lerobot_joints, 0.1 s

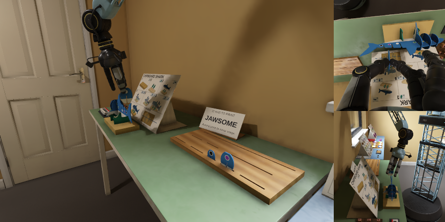R joints 44 74 48 121 64 -55 -126, 618 -63 212, 21 -18 -96, 84 54 8, 0, tips 0 -11 175, 30 95 176, 0 9 177, -30 95 176. Torso joints 817. Camera -100 -380 298, 96 15 -25, 15 -99 -2
{"j1.pos": 44.0, "j2.pos": 74.3, "j3.pos": 47.6, "j4.pos": 121.5, "j5.pos": 63.6, "j6.pos": -54.6, "j7.pos": -126.1, "grip.pos": 0, "thumb_x.pos": 0.0, "thumb_y.pos": -11.1, "thumb_z.pos": 174.8, "index_x.pos": 30.3, "index_y.pos": 94.6, "index_z.pos": 176.3, "middle_x.pos": 0.0, "middle_y.pos": 8.5, "middle_z.pos": 177.3, "ring_x.pos": -30.3, "ring_y.pos": 95.0, "ring_z.pos": 176.1, "t1.pos": 816.7}

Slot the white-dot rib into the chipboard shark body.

{"j1.pos": 41.1, "j2.pos": 75.1, "j3.pos": 48.0, "j4.pos": 119.2, "j5.pos": 63.7, "j6.pos": -53.4, "j7.pos": -131.0, "grip.pos": 0, "thumb_x.pos": 0.0, "thumb_y.pos": 7.7, "thumb_z.pos": 165.2, "index_x.pos": 30.3, "index_y.pos": 94.2, "index_z.pos": 176.4, "middle_x.pos": 0.0, "middle_y.pos": -22.4, "middle_z.pos": 159.4, "ring_x.pos": -30.3, "ring_y.pos": 95.1, "ring_z.pos": 176.0, "t1.pos": 817.6}
